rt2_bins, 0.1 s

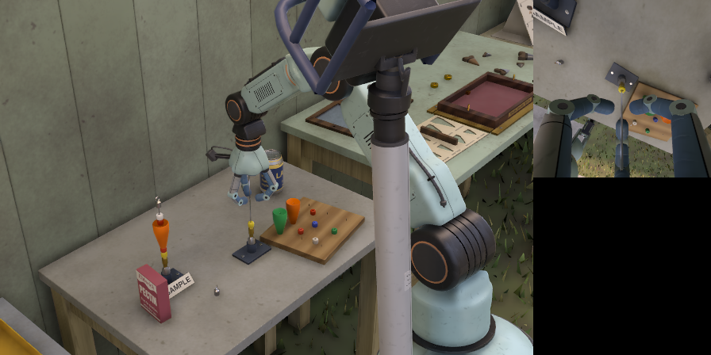R 548 -14 161, 0 0 -100, 12 -99 0, 24, tips 0 -20 132, 17 10 133, -17 10 133. Base. Camera -591 917 1119, 65 -56 -52, -66 -75 -2

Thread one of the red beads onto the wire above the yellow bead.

0 128 128 144 128 128 128 209 128 128 128 128 128 128 128 128 128 128 128 128
